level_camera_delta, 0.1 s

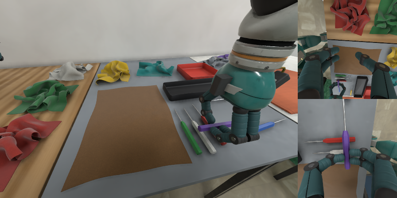R 148 202 152, 0 100 -1, 20 -1 -98, 9, tips 0 -15 129, 12 12 130, -12 12 130. L -222 37 134, 0 100 -1, -21 1 98, 39, tips 0 29 145, 12 -28 146, -12 -28 146. Base. Head -12 38. Camera 248, 0 61 79, 100 0 0

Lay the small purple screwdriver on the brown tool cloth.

R466500503500500500491t500502499i500498499m500498499 L500501500500500500501t500500500i500500500m500500500 B500500500
